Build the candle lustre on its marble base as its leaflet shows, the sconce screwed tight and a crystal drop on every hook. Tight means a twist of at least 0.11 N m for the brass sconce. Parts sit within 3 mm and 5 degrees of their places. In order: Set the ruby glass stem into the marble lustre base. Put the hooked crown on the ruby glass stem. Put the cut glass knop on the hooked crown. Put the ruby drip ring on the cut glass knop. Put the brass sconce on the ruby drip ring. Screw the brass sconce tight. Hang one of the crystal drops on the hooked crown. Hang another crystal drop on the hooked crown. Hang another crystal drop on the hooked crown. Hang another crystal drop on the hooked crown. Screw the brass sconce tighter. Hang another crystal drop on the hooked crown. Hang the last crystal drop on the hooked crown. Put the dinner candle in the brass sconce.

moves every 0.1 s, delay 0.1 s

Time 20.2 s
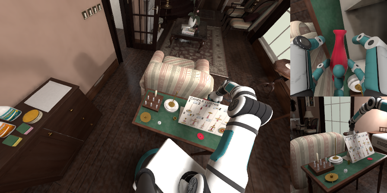C556 R653699365500600501400500493060t500437647i560480647m517524650r513483593l474491649e603591289

R500448499
R500449499
R500448499
R500449498
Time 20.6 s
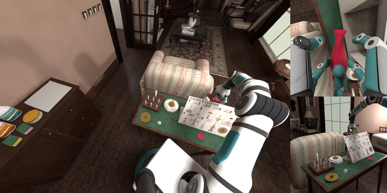C556 R653678365500600501400500493060t500437647i560480647m517524650r513483593l474491649e600579285

R500450498
R500453498
R500463499
R500474499
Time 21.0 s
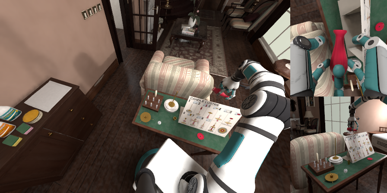C556 R653657365500600501400500493060t500437647i560480647m517524650r513483593l474491649e598572282

R500487498
R500494498
hold
hold
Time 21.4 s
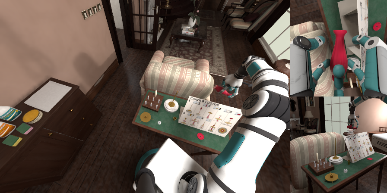C556 R653653365500600500400500493060t500437647i560480647m517525650r513483593l474491649e597570281

B499497500
B497488500
B495475500
B493463500
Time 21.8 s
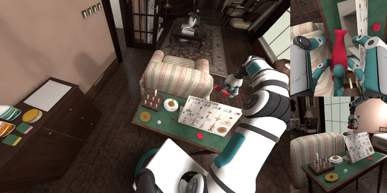C556 R653653364500600500400500493060t500437647i560480647m516525650r513483593l474491649e597570281

B490453500
B488445500
B488440500
B488439500
